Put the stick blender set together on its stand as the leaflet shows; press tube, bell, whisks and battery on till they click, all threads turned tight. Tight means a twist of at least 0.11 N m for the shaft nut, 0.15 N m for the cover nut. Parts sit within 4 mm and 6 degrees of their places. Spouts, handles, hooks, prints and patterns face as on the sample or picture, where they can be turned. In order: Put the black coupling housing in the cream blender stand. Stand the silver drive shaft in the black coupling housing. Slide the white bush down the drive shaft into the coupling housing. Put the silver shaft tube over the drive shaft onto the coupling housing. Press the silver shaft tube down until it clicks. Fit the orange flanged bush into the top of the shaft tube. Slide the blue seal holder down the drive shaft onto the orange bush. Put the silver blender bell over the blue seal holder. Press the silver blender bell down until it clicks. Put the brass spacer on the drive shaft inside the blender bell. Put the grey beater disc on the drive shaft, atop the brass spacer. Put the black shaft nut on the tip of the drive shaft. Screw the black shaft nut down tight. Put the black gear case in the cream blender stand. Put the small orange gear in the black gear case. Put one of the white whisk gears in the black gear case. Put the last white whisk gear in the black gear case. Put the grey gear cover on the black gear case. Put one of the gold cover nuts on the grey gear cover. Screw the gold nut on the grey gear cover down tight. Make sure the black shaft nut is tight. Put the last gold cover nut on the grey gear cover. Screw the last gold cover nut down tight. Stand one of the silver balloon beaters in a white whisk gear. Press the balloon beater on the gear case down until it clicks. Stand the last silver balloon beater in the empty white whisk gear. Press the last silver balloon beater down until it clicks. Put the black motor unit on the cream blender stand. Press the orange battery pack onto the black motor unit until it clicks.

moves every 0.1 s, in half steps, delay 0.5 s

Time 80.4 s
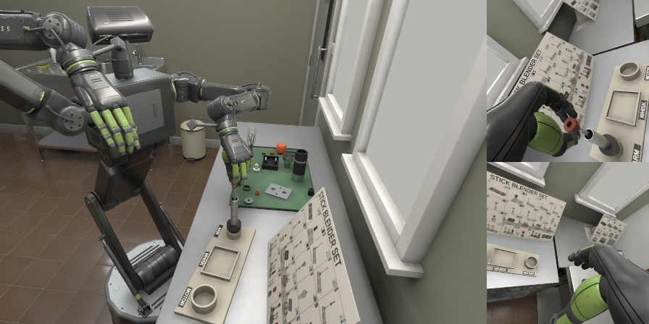C531 R432570392499600500577501436096t515488623i521606624m504606625r487607622l472604602e336524411 L494623429504599490451511587016t516470624i524439626m506437626r490457556l478458551e516587523

L500526503
L500516503
L499510504
Lt500489497i498506498
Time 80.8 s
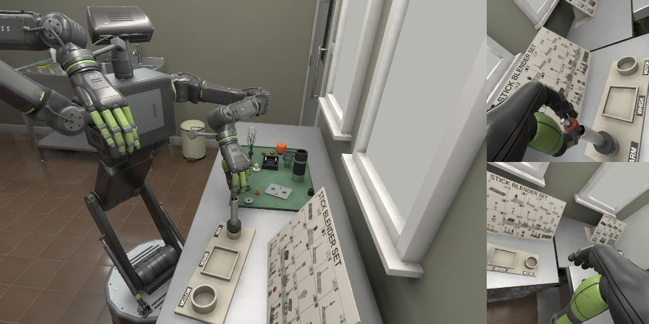C531 R432570392499600500577501436096t515488623i521606624m504606625r487607622l472604602e336524411 L494632429504599490451511587016t516470624i524439626m506437626r490457556l478458551e516592524

L500502503t500487496i498507497m500505498
hold
Lt500489497
L500498503t500491498i499505499m500504499
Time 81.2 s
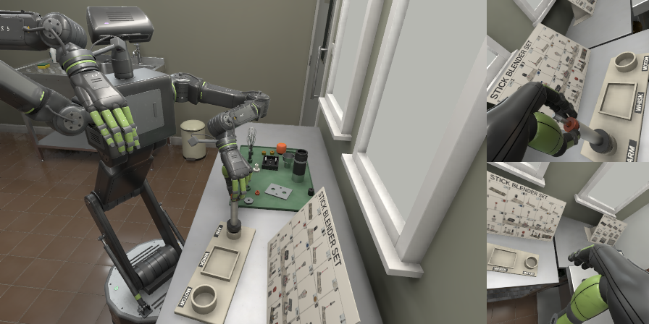C531 R432570392499600500577501436096t515488623i521606624m504606625r487607622l472604602e336524411 L494635429504599490451511587016t516469624i524439626m506437626r490457556l478458551e516595524

Lt500494498i499504499m500502499
L499498504t500498500i500501500m500501500
Lt500501500i500499500m500499500
L500498503t500503500i500497500m500497500
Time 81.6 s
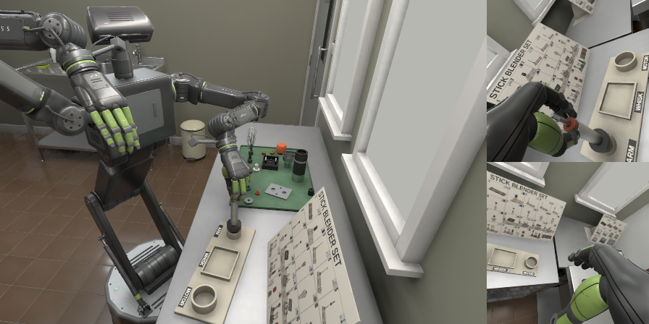C531 R432570392499600500577501436096t515488623i521606624m504606625r487607622l472604602e336524411 L494636429504599490451511587016t515469624i524439625m506437625r490457556l478458551e516595524

Lt500504500i500496500m500496500
hold
Lt500501500m500498500
Li500498500m500498500r500502502l500501502
L499494501501500501500t500501500i500498499r500501504
L500486500506500503500i500498500r500502507l501502505e501482493
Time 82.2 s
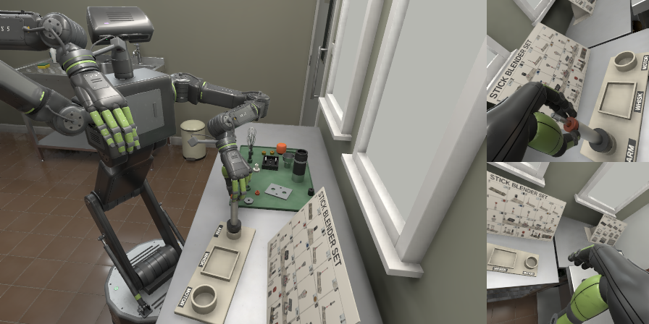C531 R432570392499600500577501436096t515488623i521606624m504606625r487607622l472604602e336524411 L494636429504599490451511587021t515471624i524437626m506435626r490457556l478458551e516595524

L500478500511500506500l501501503
L500478500514500506500r500500504l501501505
L500480500511500506500r500500502l501501504
L500486503507500504500r500500502
Lr500500502
